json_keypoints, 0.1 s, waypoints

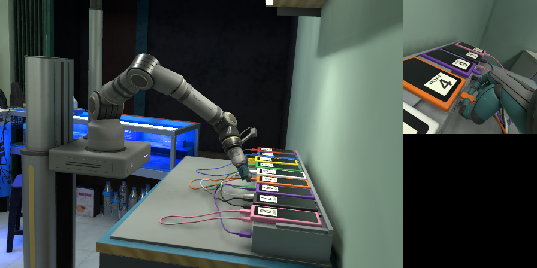R 593 -140 923, 48 -1 -87, -1 -100 0, 3, tips 15 27 90, 15 48 92, 6 38 53. Base. Camera 612 -1247 1250, -16 97 -17, 98 17 6
{"arm": {"points": [534.9, -139.1, 1028.1, 593.2, -128.1, 923.2, 593.0, -151.3, 923.2], "thumb": [15.4, 27.1, 90.3], "index": [15.3, 48.1, 91.5], "middle": [5.7, 37.8, 53.2]}, "base": [0.0, 0.0, 0.000]}

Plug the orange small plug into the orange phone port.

{"arm": {"points": [535.6, -139.6, 1028.1, 593.9, -129.8, 923.1, 593.7, -150.6, 923.1], "thumb": [17.9, 45.0, 79.7], "index": [19.4, 31.6, 80.0], "middle": [5.2, 37.8, 53.8]}, "base": [0.0, 0.4, 0.000]}
